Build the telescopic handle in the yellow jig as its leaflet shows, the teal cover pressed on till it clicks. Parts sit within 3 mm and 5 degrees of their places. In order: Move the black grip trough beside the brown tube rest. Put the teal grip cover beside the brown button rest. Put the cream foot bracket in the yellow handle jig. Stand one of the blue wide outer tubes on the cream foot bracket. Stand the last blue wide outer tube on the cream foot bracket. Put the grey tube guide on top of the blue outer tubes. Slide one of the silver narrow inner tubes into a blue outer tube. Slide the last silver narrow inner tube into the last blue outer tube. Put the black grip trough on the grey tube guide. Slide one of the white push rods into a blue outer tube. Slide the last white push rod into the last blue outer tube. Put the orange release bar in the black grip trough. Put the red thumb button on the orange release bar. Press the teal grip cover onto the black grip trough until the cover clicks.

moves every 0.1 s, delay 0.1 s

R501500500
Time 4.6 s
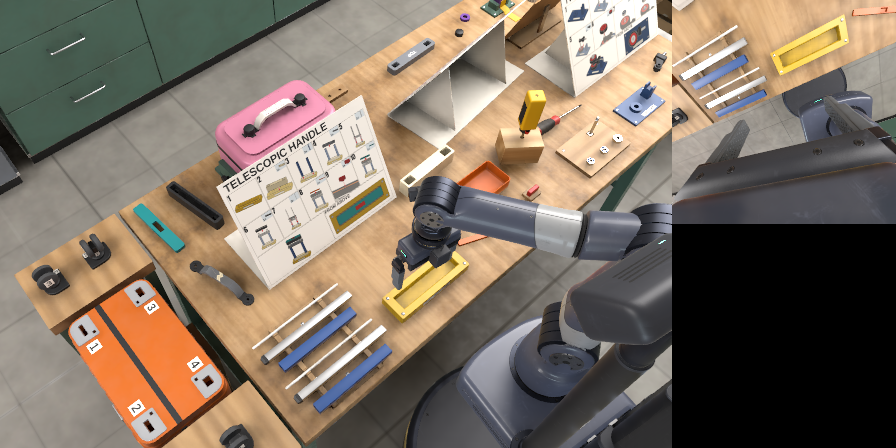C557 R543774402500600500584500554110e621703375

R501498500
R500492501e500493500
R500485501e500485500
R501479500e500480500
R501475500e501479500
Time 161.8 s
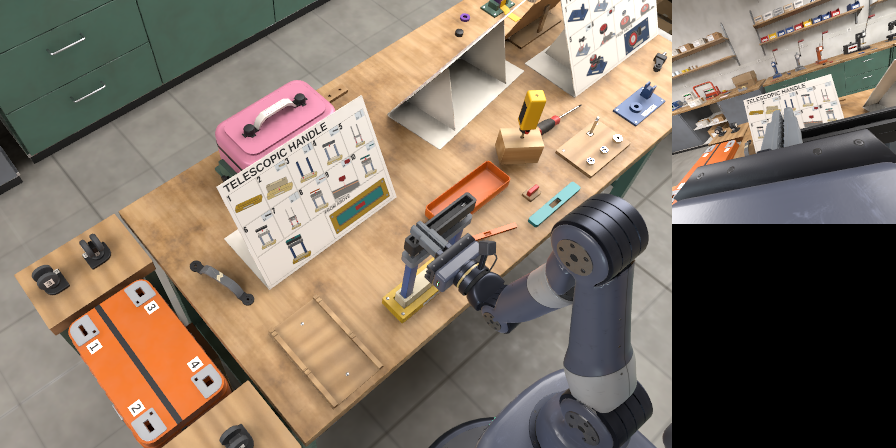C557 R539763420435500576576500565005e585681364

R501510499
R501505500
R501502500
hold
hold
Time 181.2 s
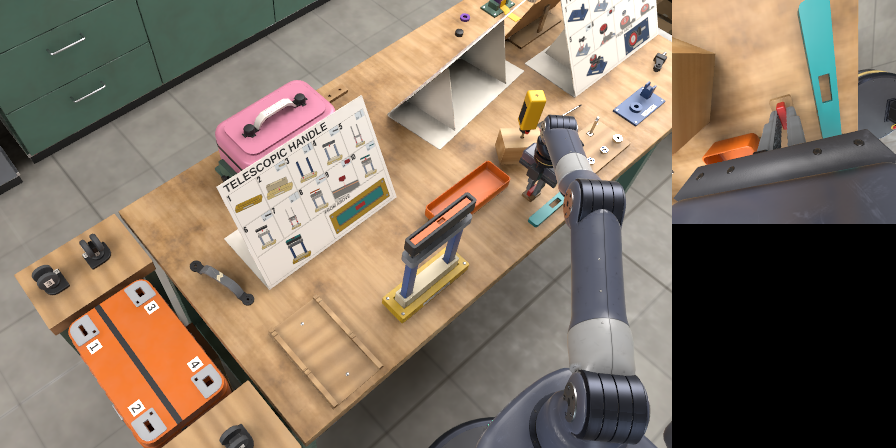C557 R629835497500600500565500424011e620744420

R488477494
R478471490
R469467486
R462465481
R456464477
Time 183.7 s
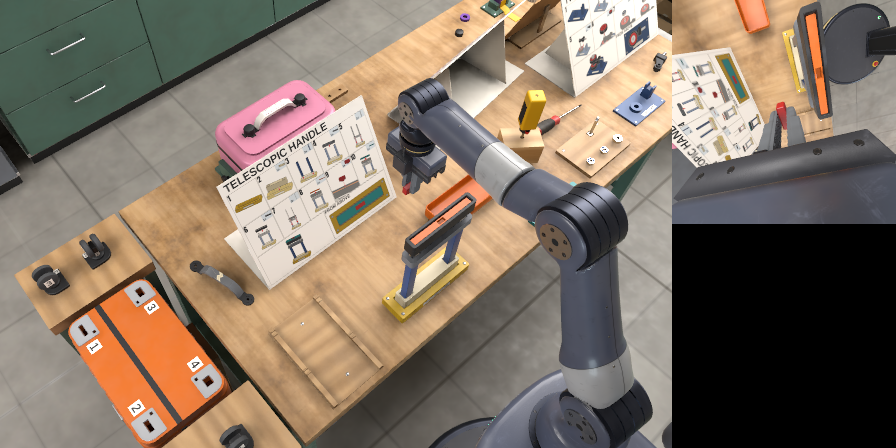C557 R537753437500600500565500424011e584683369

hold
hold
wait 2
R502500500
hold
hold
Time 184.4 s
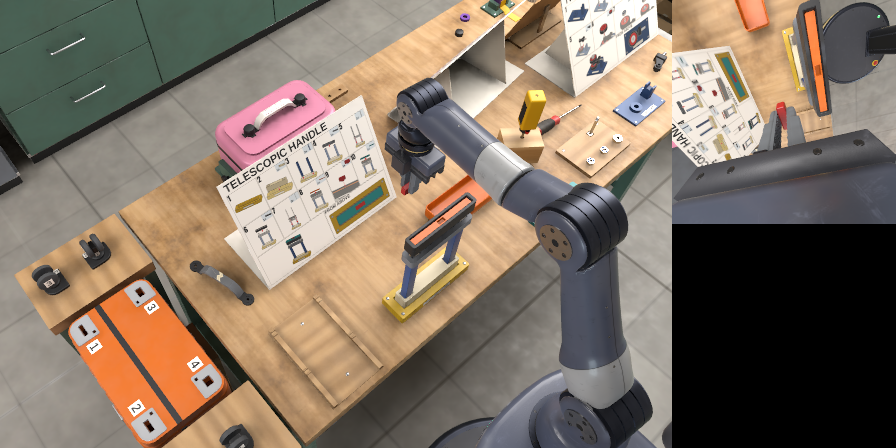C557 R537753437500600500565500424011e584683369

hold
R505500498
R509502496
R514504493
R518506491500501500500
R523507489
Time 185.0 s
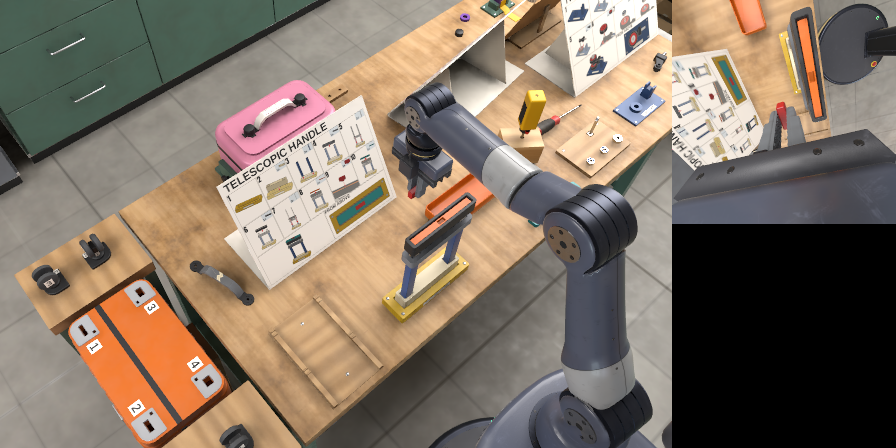C557 R542755435500600500565500424011e588681366

R525509487
R524510487
R520510489
R515510493
R510511495
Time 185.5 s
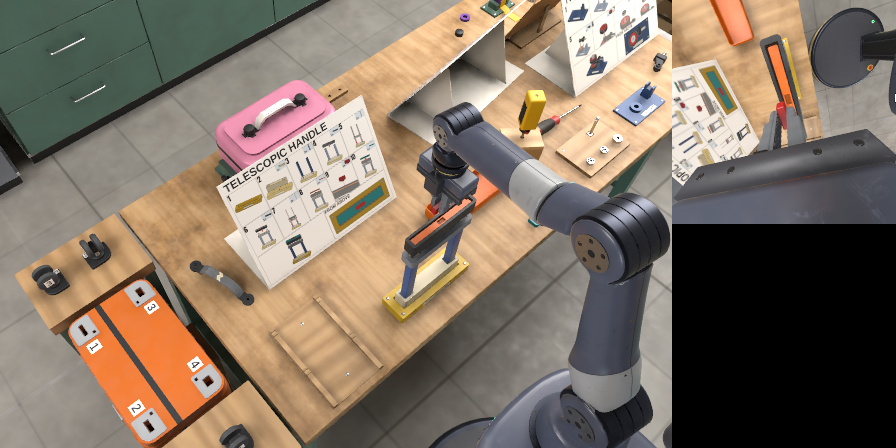C557 R553760429500600500565500424011e594677360

R505511498
R502510499
R500509500
R500508499
R500508500
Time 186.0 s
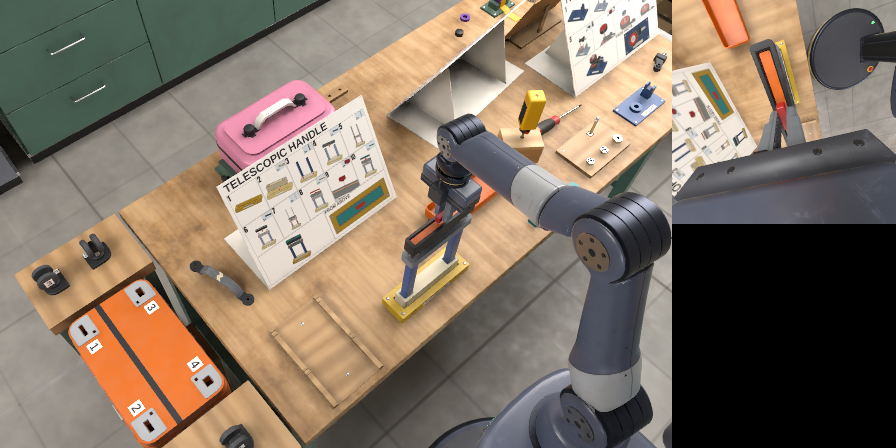C557 R554766429500600500565500424011e593677361

R501506500
R501504500
R501502499
hold
hold
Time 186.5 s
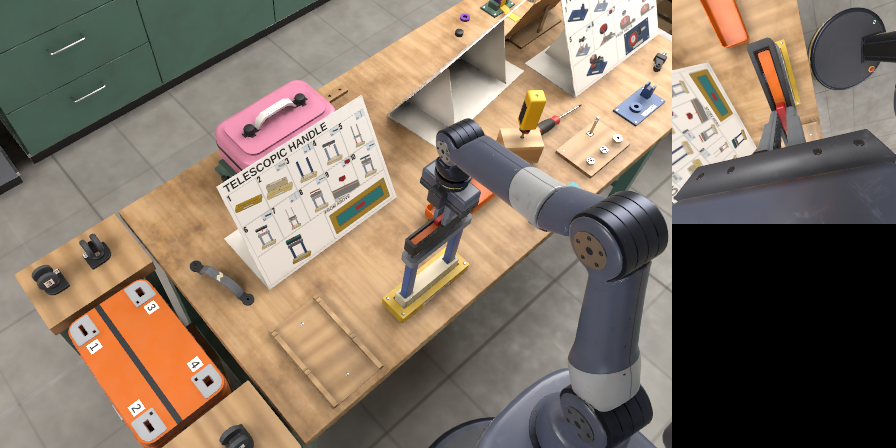C557 R554768429500600500565500424011e593678362

hold
R500500500500500500539
hold
R501500500
hold
hold
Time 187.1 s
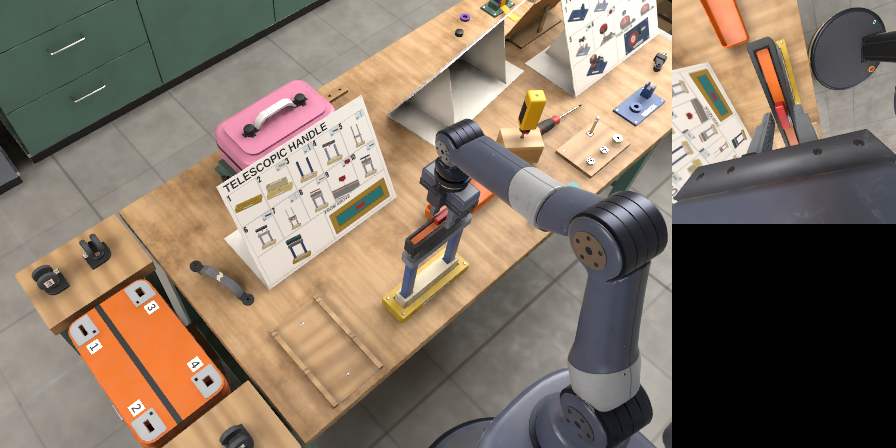C557 R554768429500600500565500424044e593678362

hold
hold
hold
R501497500
R501494500
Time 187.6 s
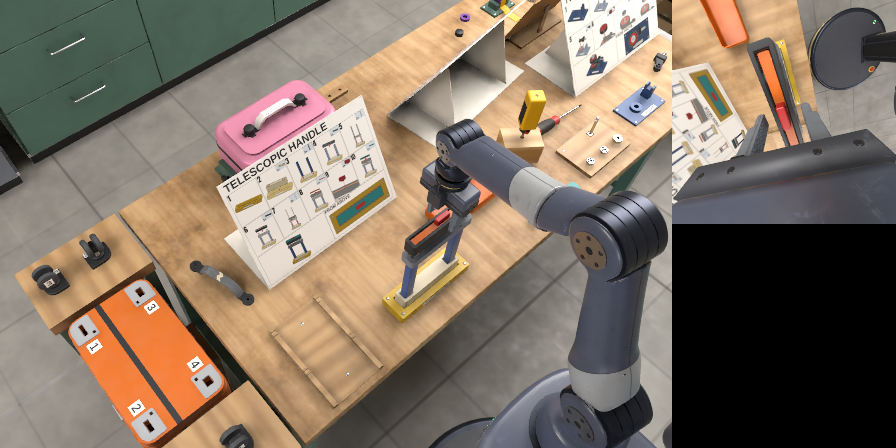C557 R554768429500600500565500424050e593678362

R506489503
R513484508
R523483516
R534486523
R542494528
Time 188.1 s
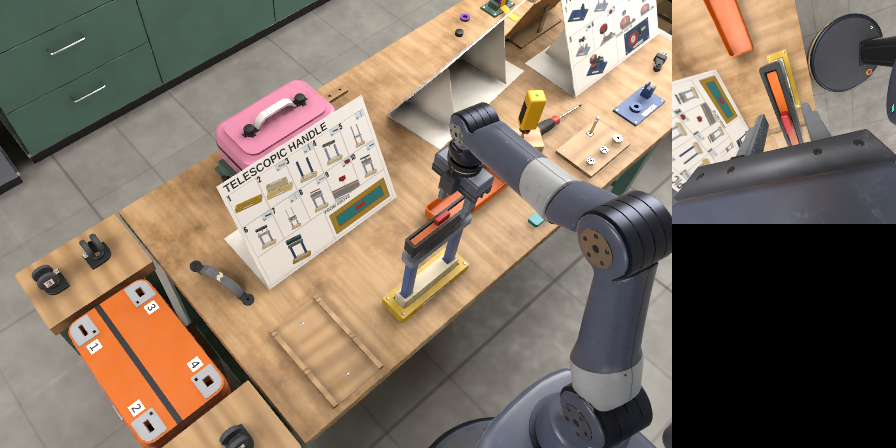C557 R563761435500600500565500424050e597677363

R549503531
R551513532
R550521531
R547528529
R546533528
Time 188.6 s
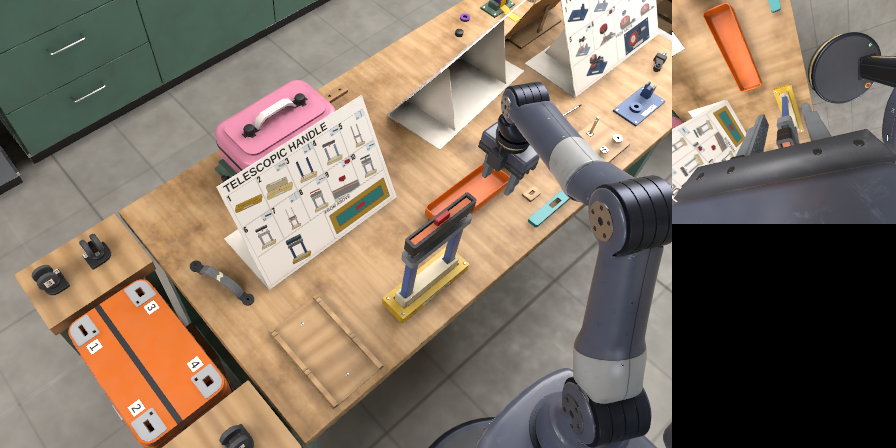C557 R589769452499600499565500424050e603682375

R544537526
R542539525
R540540525
R539542525
R539544524
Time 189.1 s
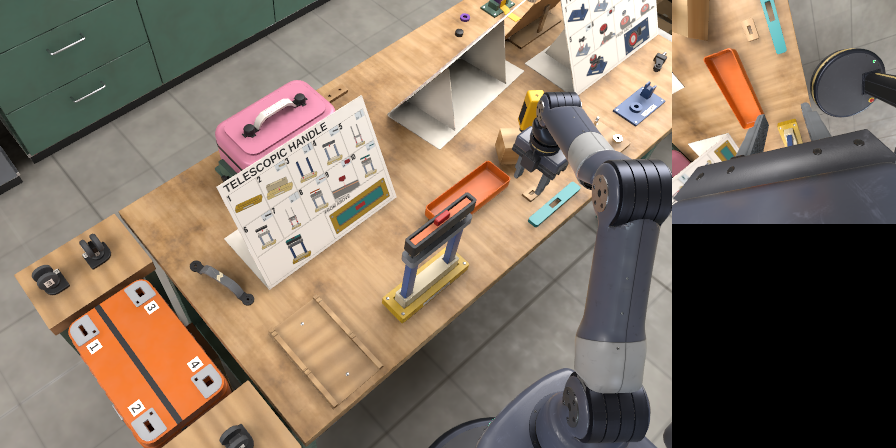C557 R612790467500600499565500424050e611694392

R539544524
R538543525
R537544525
R535541523
R531536520501499500500
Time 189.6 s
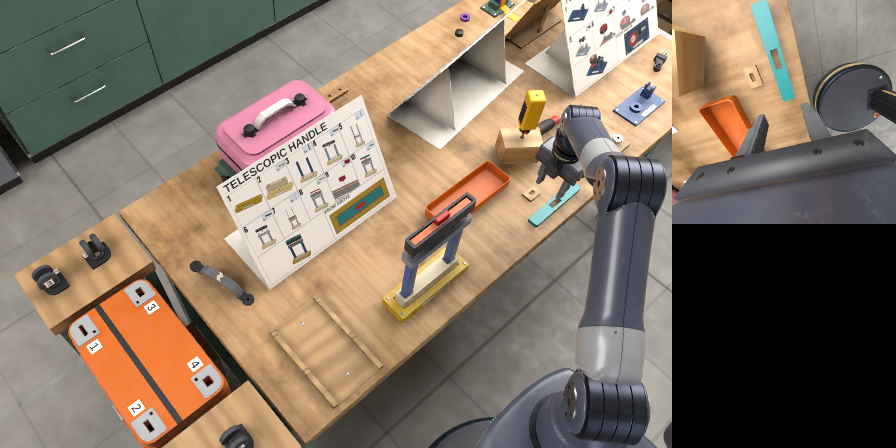C557 R633814481500600499564500424050e622715409

R523528515
R516519510
R509509506
R503503502
hold
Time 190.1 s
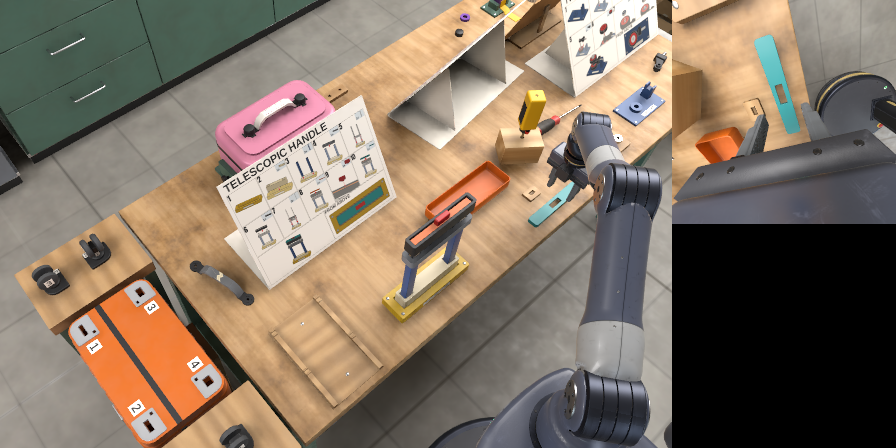C557 R641823486499600500565500424050e627726413

hold
hold
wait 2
R499499498
R498498498
hold
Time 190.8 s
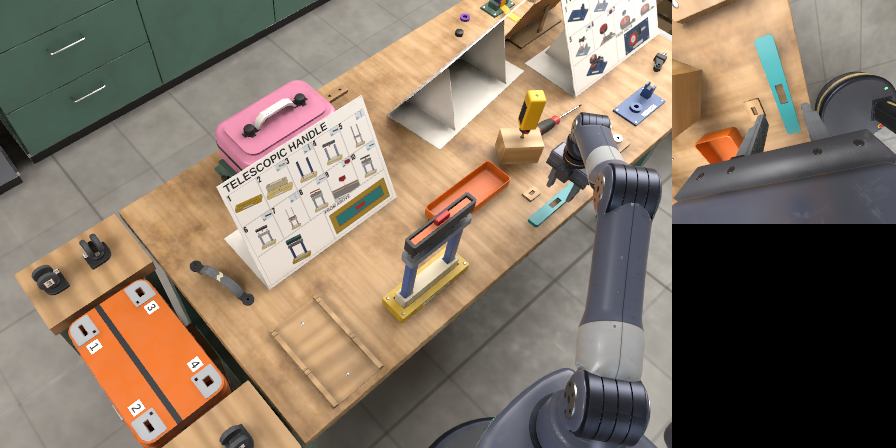C557 R640823486500600500565500424050e626725413

hold
hold
R501504500
R502509501
R504515502
R504519503
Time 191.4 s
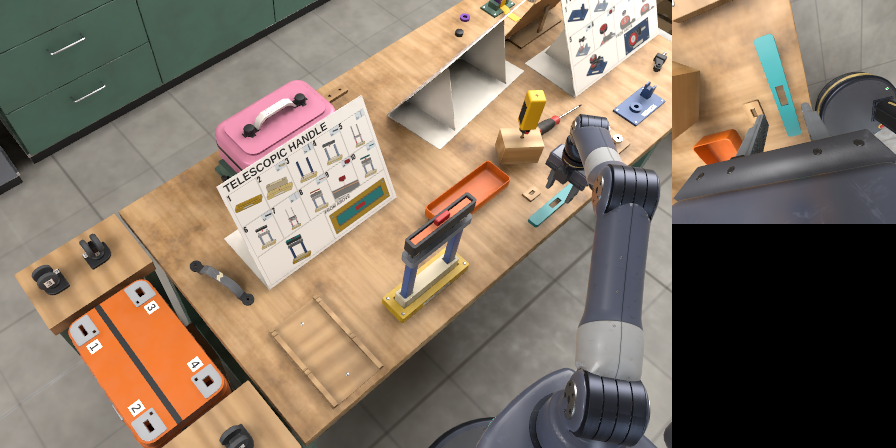C557 R641828487500600500565500424050e627728414

R504523503
R503524502
R502520501
R501515500
R500509500
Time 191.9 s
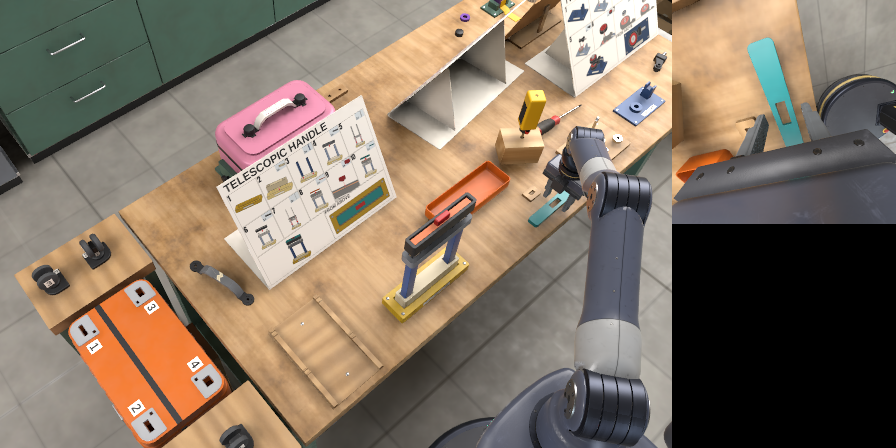C557 R643839488500600500565500424050e628738417

R500506499
hold
hold
hold
R500499499500500499460
R500499499500500499460
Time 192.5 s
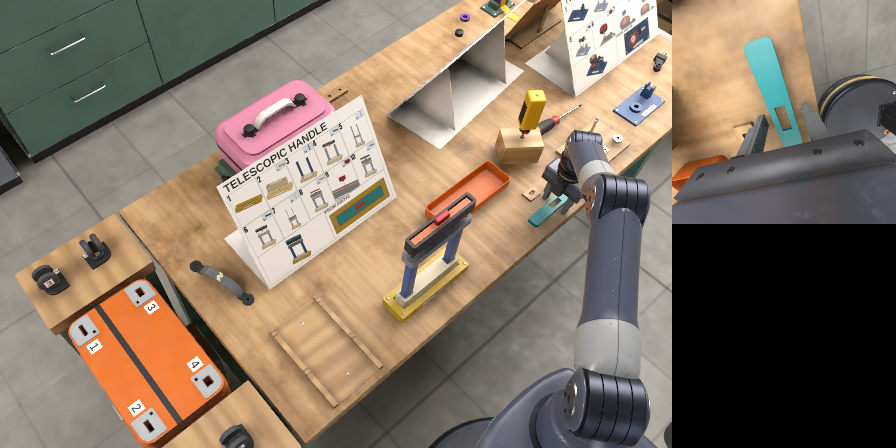C557 R643840488500600500565500424049e628739418

R499499499500500500460
R500499499500500500464
hold
hold
R500497499
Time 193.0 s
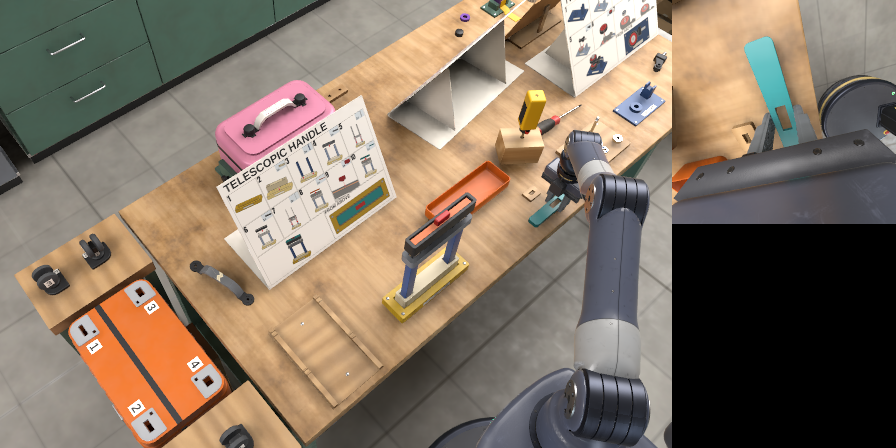C557 R643840488500600500565499424029e628739418

R500493500
R497486498
R493478494
R487470487
R480464479
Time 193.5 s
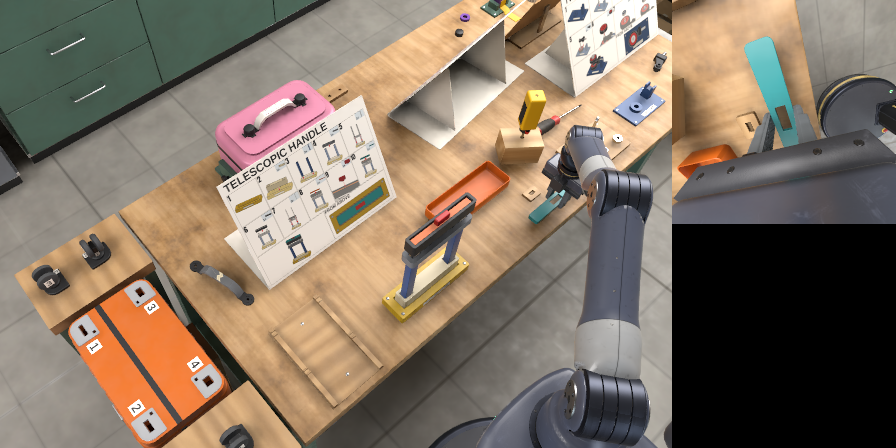C557 R639830485501600500565500424029e626730415

R473461472
R468460466
R466460462
R465460461
R465460460
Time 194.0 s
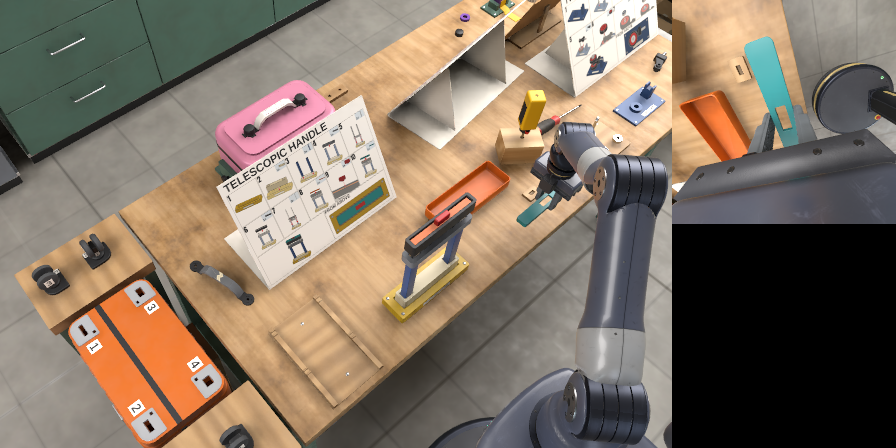C557 R623811468501600500565500424029e617702400

R465461460
R464461460
R463462461499501501500
R463462462
R463462462
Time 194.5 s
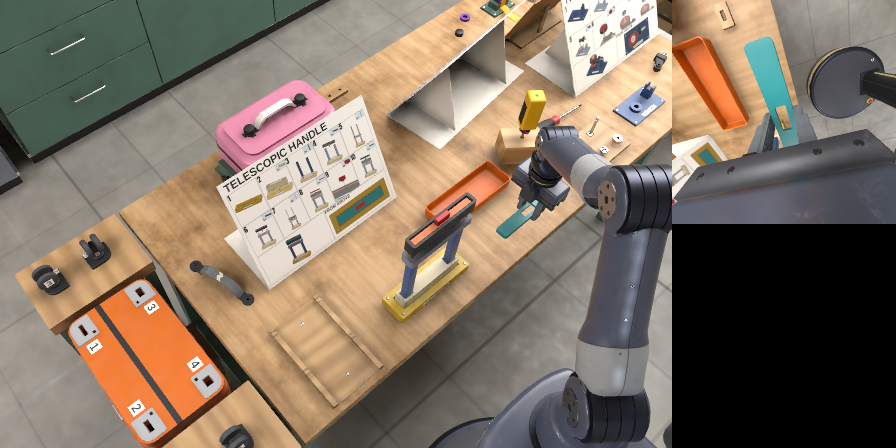C557 R604790446500600500565500424029e608684378

R462462463
R460463465
R459463466
R458464468
R456464469
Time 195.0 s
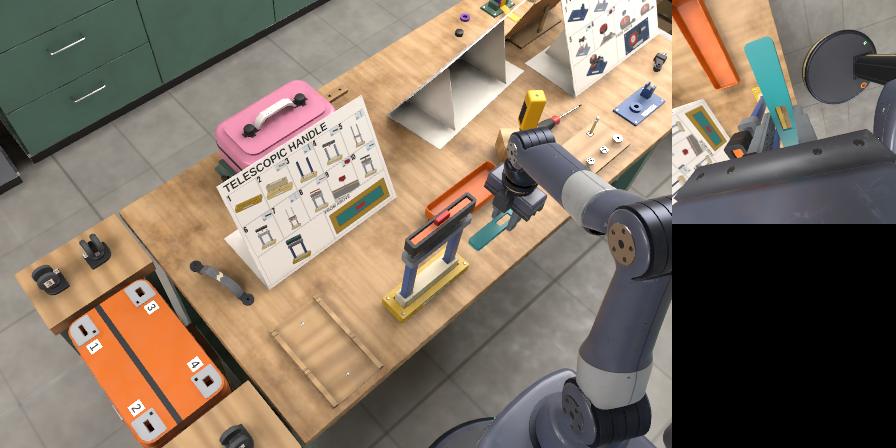C557 R580769426500600500565500424029e603674356

R454464472
R456467476
R459470479
R468477484
R478484490
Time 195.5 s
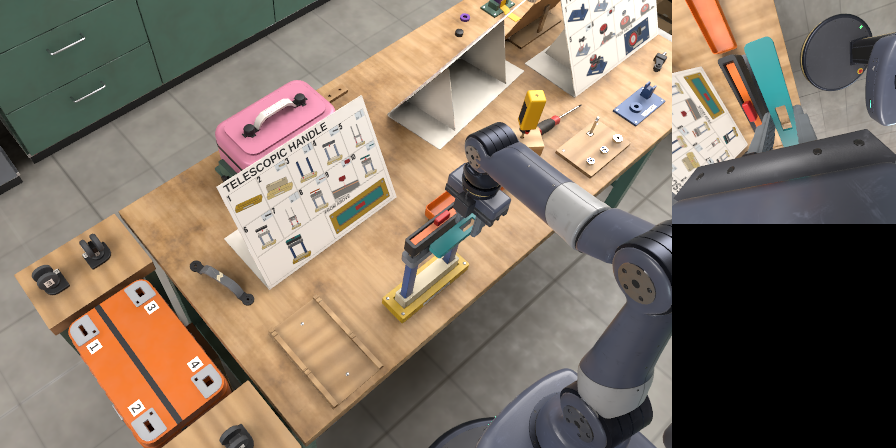C557 R561755415500600500565500424029e602672346

R487491495
hold
R499499500
hold
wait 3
R502500501
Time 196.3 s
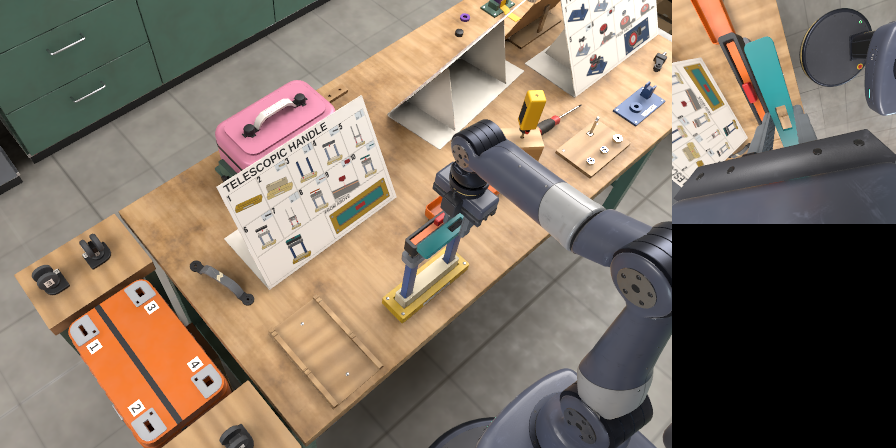C557 R557752413500600500565500424029e601672346

hold
hold
hold
R500501503
R499503508
R498505514
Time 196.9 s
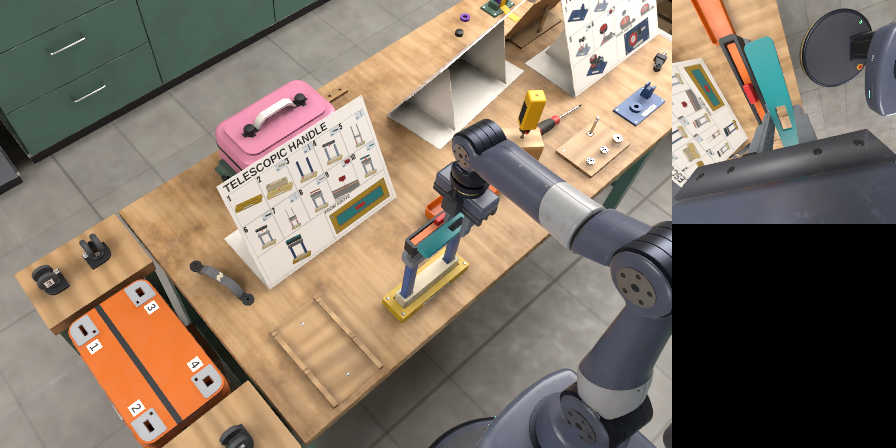C557 R557753415500600500565500424029e600672348

R497507518
R496509522
R496511524
R497512521501500500500
R498512515
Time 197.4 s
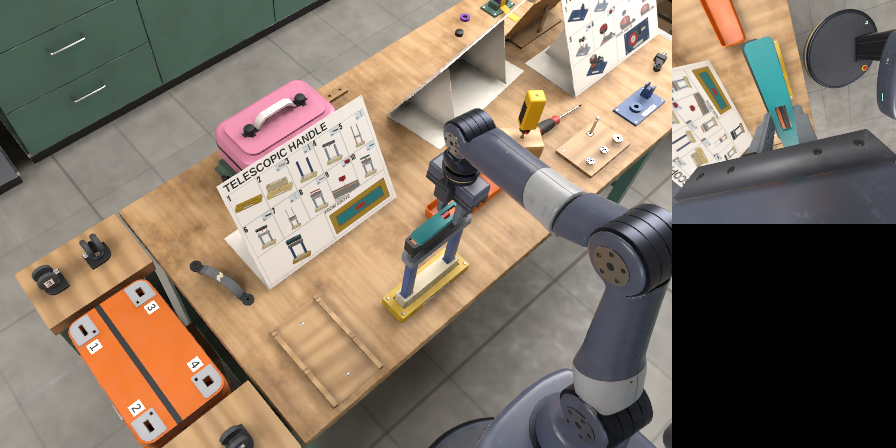C557 R555758427500600500565500424029e595676358

R499512508
R499511504
R500510501
R500509499
R501509499
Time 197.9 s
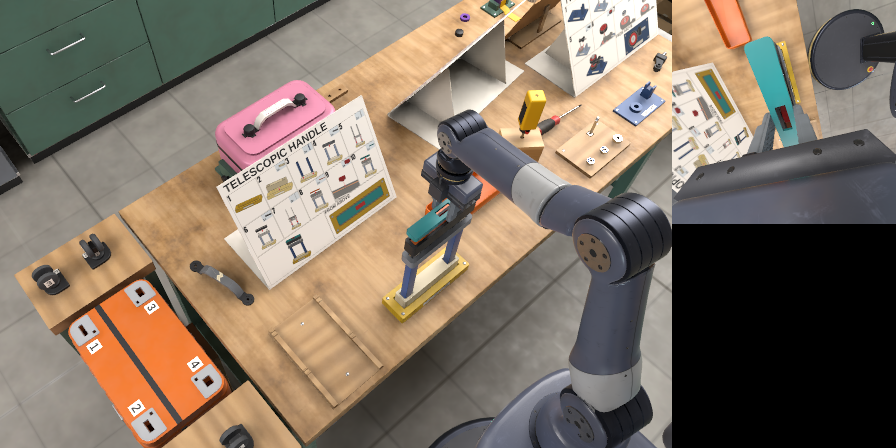C557 R554765429500600500565500424029e594677361

R501508499
R501507500
R501506499
R501504499
R500502499
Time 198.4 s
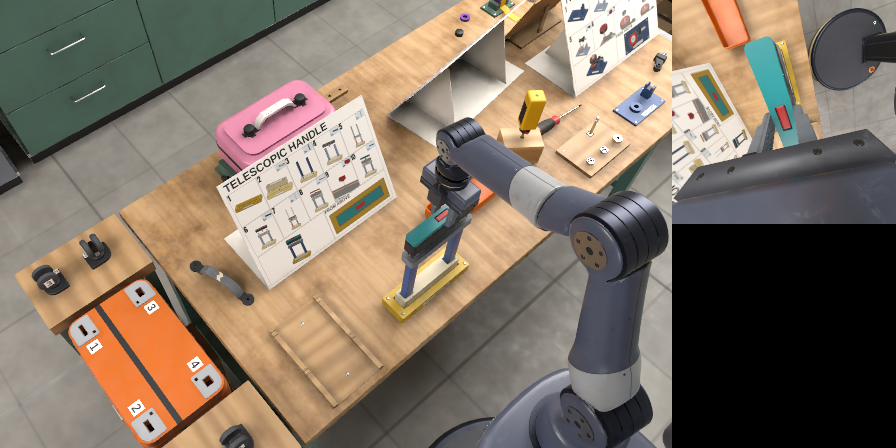C557 R554768429500600500565500424029e593678362

R500502500
hold
hold
hold
hold
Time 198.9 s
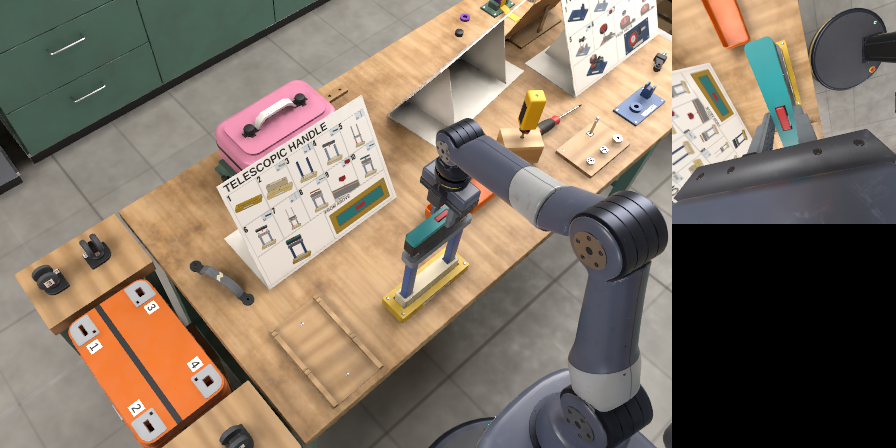C557 R554768429500600500565500424029e593678362

R501503499
R501505499
R501507500
R501509500
R501510499
R501511499
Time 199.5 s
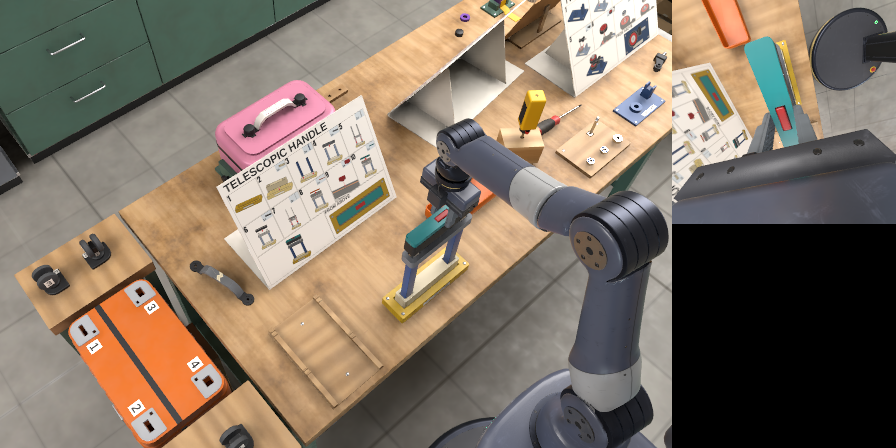C557 R554768429500600501565501424029e593678362

R501511499
hold
hold
R500511500
hold
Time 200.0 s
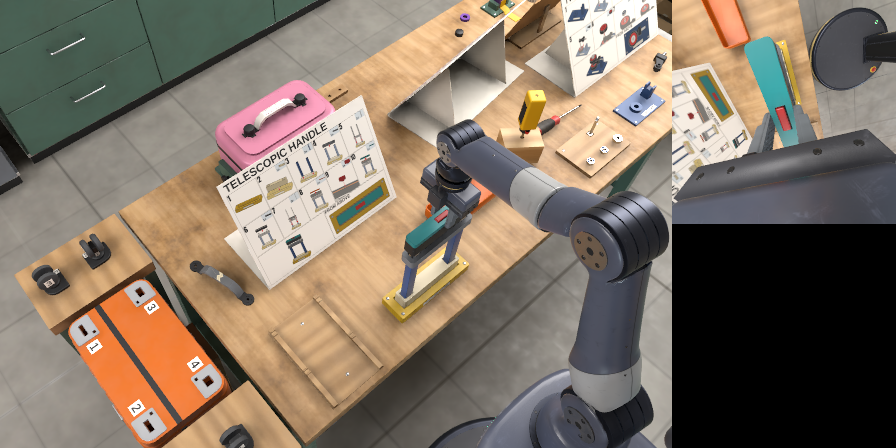C557 R554768429500600501565501424029e593678362

R501510499
R501509499
R501506500
R501503500
R501500500
R501497499
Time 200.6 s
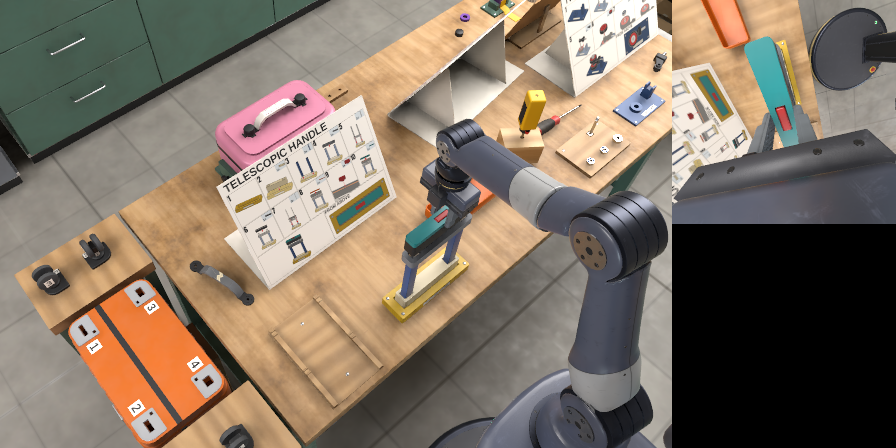C557 R554768429500600500565500424029e593678362

R501496499
R500496500
R500497500
hold
hold
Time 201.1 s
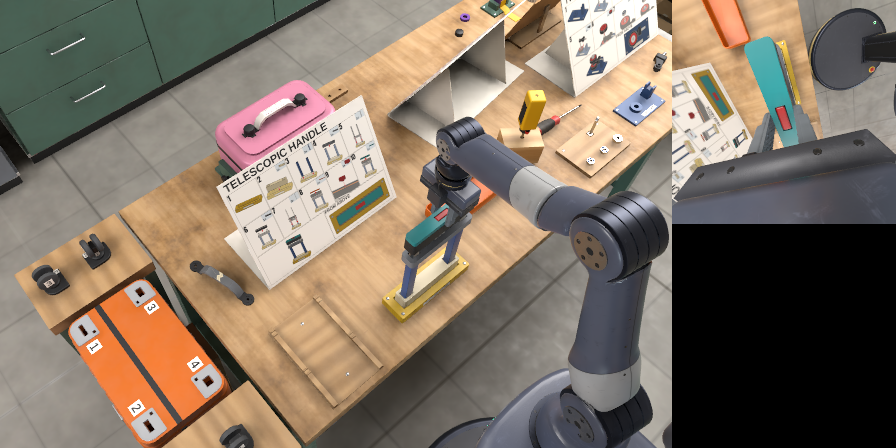C557 R554767429500600500565500424029e593678362

hold
R501501500
R501502500
R501502499
R501502499
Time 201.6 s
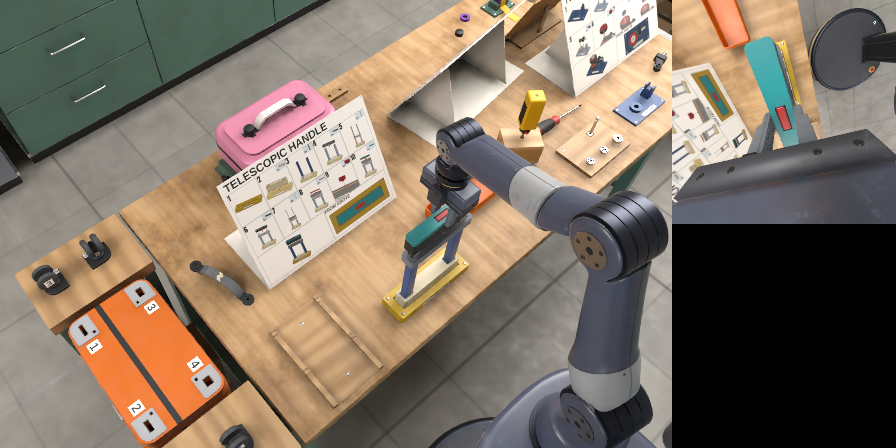C557 R554768429500600500565500424029e593678362

R500503499
hold
R501502499
hold
hold
hold
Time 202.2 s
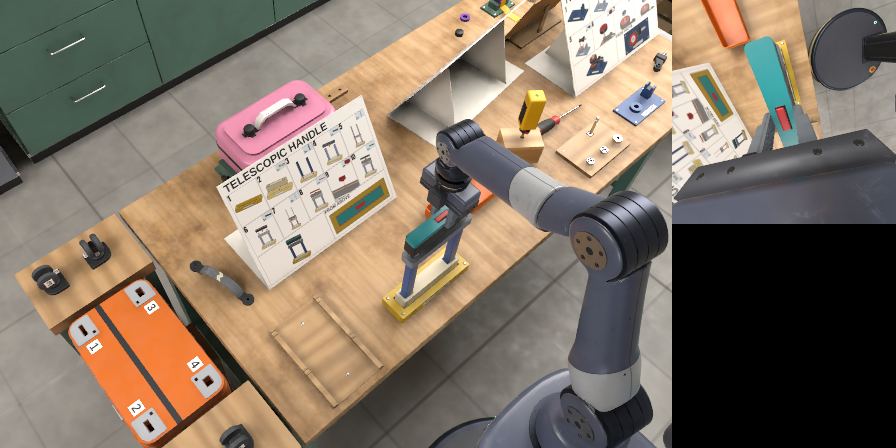C557 R554768429500600500565500424029e593678362

hold
R501502500500500500531
hold
hold
hold
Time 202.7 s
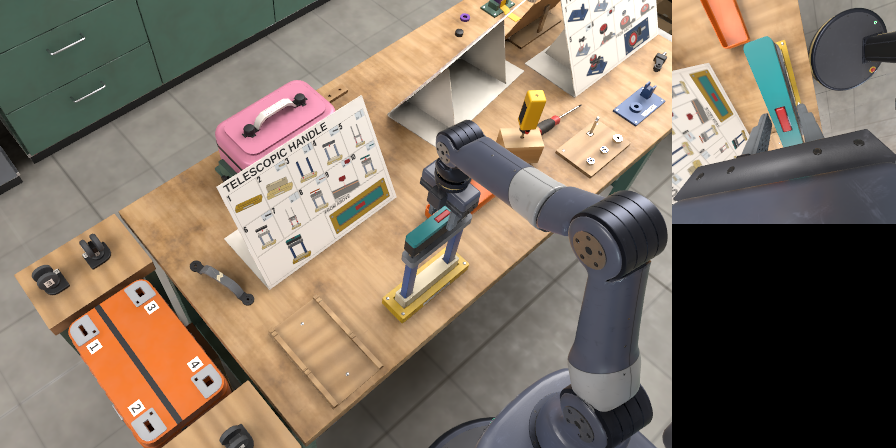C557 R554769429500600500565500424048e593678362

hold
hold
R500499499
R500496499
R501492499
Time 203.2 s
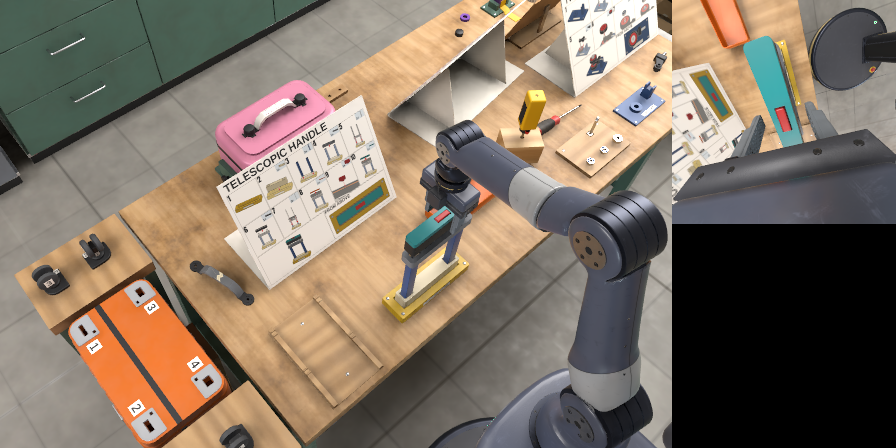C557 R554768429500600500565500424060e593678362

R502485498
R503478496
R505471493
R506466491
R507467490
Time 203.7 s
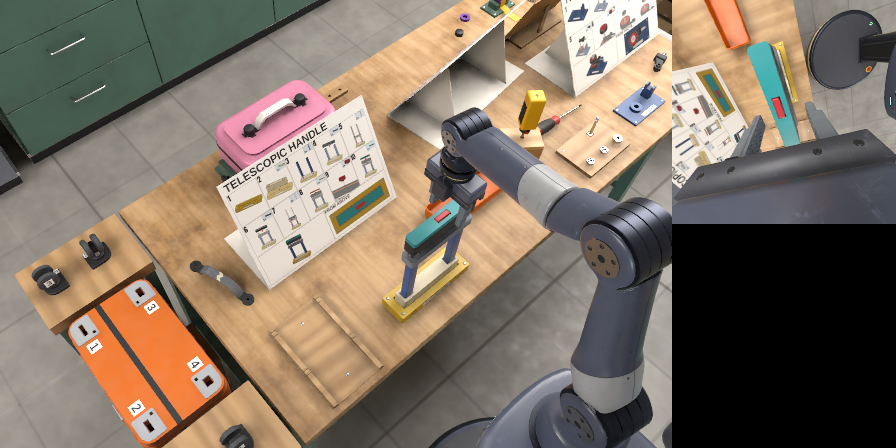C557 R556754426500600501565501424060e596675356

R507472489
R506479492
R504486495
R502493497
hold
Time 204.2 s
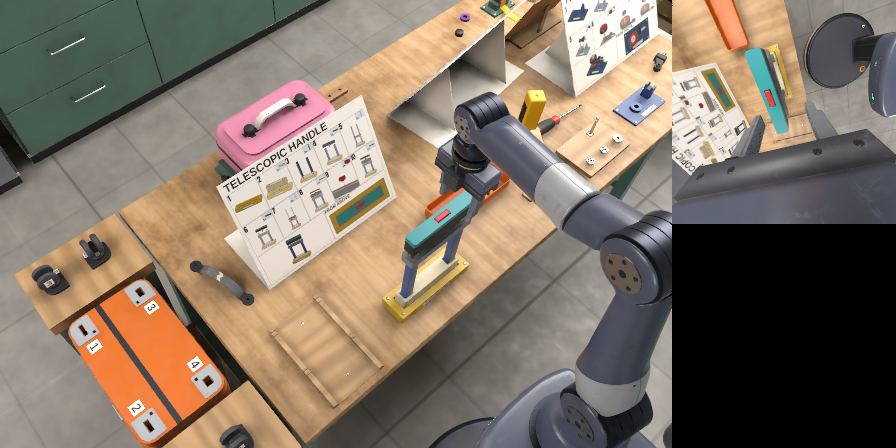C557 R558745422500600500565500424060e600673351

hold
hold
hold
hold
hold
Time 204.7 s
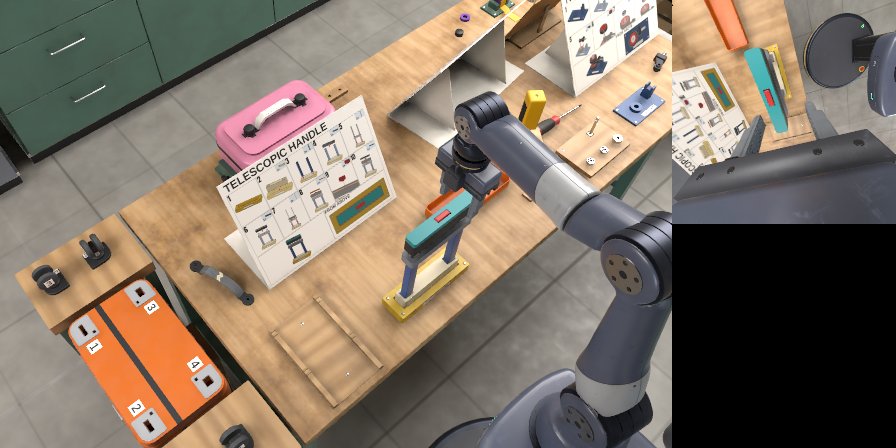C557 R558746422500600500565500424060e599673351

hold
hold
hold
